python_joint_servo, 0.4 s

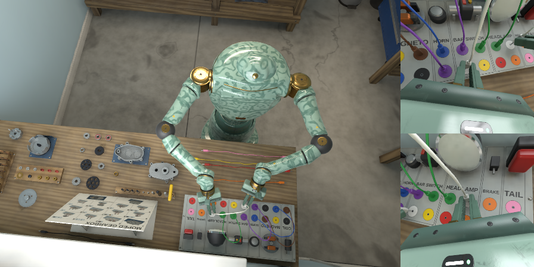R joints 99 33 -100 85 69 -52 64, 700 -143 66, 67 21 -71, 31 -95 0, 11. L joints 105 21 -109 91 65 -56 84, 651 27 67, 65 -26 -71, -38 -93 -1, 11. Torso joints 268. Base. Camera 800 -203 1477, -34 -2 -94, -7 100 1
right.servo_j([1.721, 0.585, -1.749, 1.479, 1.208, -0.905, 1.124])
right.gripper.move(0.011)
left.servo_j([1.826, 0.365, -1.894, 1.582, 1.137, -0.980, 1.467])
left.gripper.move(0.011)
torso.move(0.268)
base.move(0.000, 0.000, 0.000)

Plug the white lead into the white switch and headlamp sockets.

right.servo_j([1.703, 0.579, -1.750, 1.466, 1.186, -0.890, 1.124])
right.gripper.move(0.000)
left.servo_j([1.810, 0.361, -1.903, 1.575, 1.113, -0.968, 1.477])
left.gripper.move(0.000)
